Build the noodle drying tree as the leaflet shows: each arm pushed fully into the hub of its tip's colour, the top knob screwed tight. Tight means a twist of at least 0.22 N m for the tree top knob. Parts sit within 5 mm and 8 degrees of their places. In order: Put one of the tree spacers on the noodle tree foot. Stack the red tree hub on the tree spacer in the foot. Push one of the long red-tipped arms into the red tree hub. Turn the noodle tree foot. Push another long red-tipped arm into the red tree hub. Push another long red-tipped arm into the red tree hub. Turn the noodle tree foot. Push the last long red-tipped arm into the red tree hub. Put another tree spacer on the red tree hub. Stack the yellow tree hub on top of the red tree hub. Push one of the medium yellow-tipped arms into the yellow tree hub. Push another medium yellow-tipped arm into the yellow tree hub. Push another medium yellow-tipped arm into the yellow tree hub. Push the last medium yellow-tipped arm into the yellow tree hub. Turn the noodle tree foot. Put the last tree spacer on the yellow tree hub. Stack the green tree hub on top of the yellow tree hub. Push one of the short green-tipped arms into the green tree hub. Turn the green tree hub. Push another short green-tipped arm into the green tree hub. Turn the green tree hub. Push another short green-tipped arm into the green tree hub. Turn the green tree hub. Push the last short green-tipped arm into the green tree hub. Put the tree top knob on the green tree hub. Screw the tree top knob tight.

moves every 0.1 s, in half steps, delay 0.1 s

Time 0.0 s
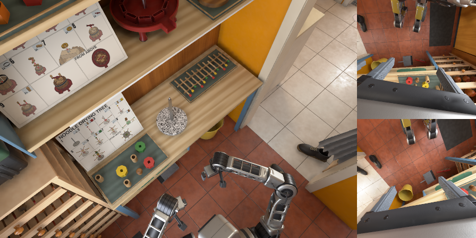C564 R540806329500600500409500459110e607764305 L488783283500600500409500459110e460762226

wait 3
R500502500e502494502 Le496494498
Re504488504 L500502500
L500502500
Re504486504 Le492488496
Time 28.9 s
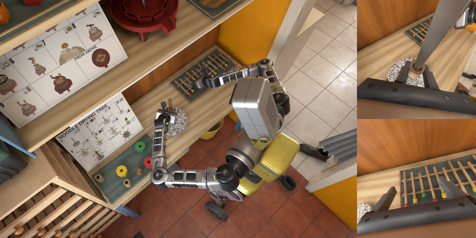C564 R521836492449564558575500566110e618784471 L485831431521565574596500472032e477785319

L500572500
L500566500
L500554500
L498542500
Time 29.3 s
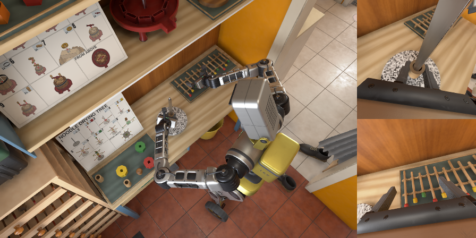C564 R521836492450564558575500566110e618784471 L485846431521564574596500472032e480793321

L500526500
L500514500
hold
hold
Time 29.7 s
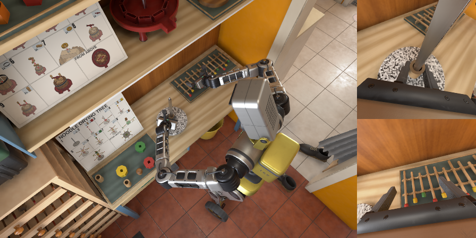C564 R521836492449564558575500566110e618784471 L485851431521564574596500472032e482796322

hold
L498504500500500500523
hold
hold
hold
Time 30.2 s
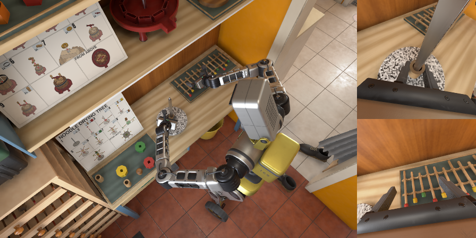C564 R521836492449564558575500566110e618784471 L485851431521564574596500472032e482796322

hold
L500502500
hold
hold
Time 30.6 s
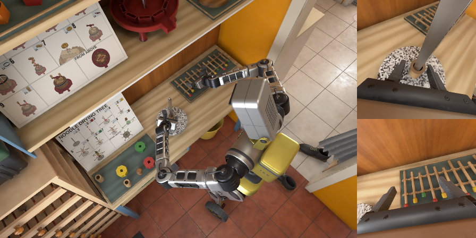C564 R521836492450564558575500566110e618784471 L485851431521564574596500472055e482796322

L498498494
L495492484
L489486468
L484480449
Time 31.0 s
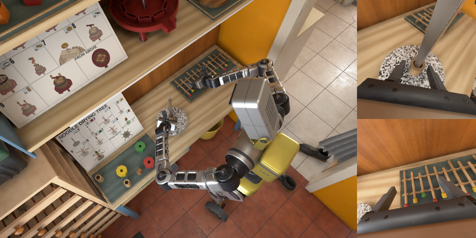C564 R521836492449564558575500566110e618784471 L484850429521564574596500472055e481796320

L475480429
L468480413500498500500
L459486402
L455492394500498500500
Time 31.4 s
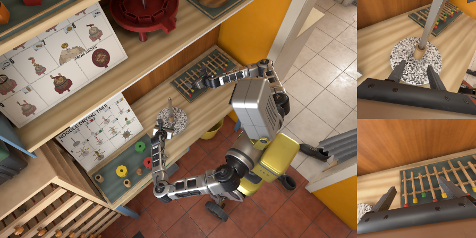C564 R521836492449564558575500566110e618784471 L478846412520564574596501474055e480792306

L451498392500496498500
L449498392500496498500
L449498390500498500500
L449498390500496500500
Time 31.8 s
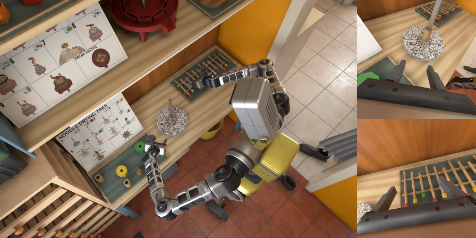C564 R521836492449564558575500566110e618784471 L468845388518564575597500476055e483788286

L449498392
L449498392500496500500
L451502398500496500522
L456506408
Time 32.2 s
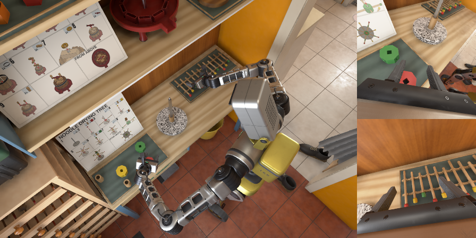C564 R521836492449564558575500566110e618784471 L457844364516564575598500479055e489782272

L465512432500498500500
L476520461e502498498
L489524488e496506508
L498520506e494508510
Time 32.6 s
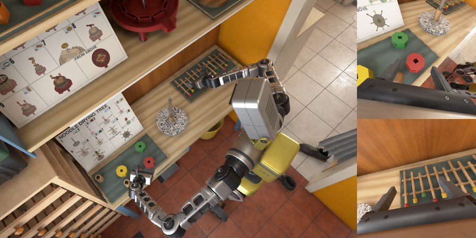C564 R521836492449564558575500566110e618784471 L450848351515564576598500481077e491780268

L502516508
L500508506
hold
L500502502
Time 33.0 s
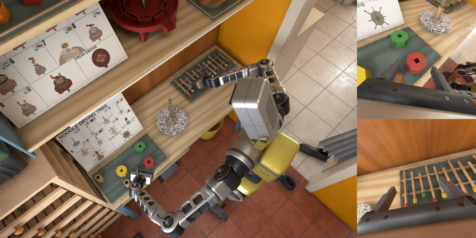C564 R521836492450564558575500566110e618784471 L450850353515564575598500480077e490781270

hold
L500500500
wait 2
L502508506
L503516514498498500500
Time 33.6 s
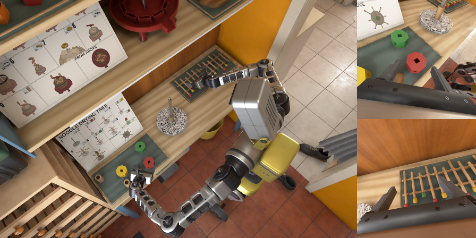C564 R521836492449564558575500566110e618784471 L450850353515564575598500481077e490781270

L505524520
L507528526
L507530526
L505526522
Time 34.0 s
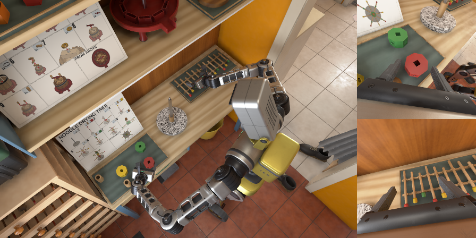C564 R521836492450564558575500566110e618784471 L452856358514565575598500481077e490785273

L503518516
L502512510
L500506504
L500502502
